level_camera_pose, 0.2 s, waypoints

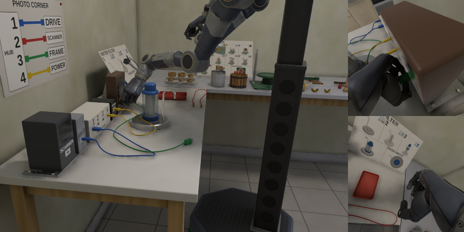R 115 124 1591, 0 100 0, -92 0 39, 17, tips 17 24 106, 17 70 107, 6 44 74, -10 40 66, -21 39 60. L -228 395 1265, -37 92 10, 23 -1 97, 6, tips 14 -32 105, 18 -62 108, 6 -45 63, -10 -43 55, -22 -42 50. Base. Camera 433, 1 33 94, 100 -2 0
R529531648500600500408500539017t500500500i500500500m500500500r500500500l500500500 L443599566463592510523499597006t500500500i500500500m500500500r500500500l500500500 B500500500

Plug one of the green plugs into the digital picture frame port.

Ri500499500m500500499r501500500l499500500 L441598567462592510524499597000t505486493i504518489
